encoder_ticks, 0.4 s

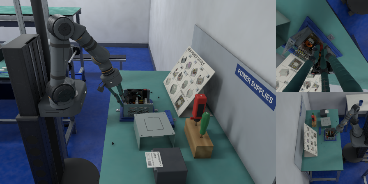R joints 77 -112 2 139 -41 27 -32, 390 -27 43, 39 0 -92, -92 0 -39, 16. Torso joints 659. Base. Camera 400 -1067 688, 5 87 -48, 100 -4 3
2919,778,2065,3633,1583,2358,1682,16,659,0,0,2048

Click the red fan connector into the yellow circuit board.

2923,777,2071,3635,1577,2350,1690,14,659,0,0,2048
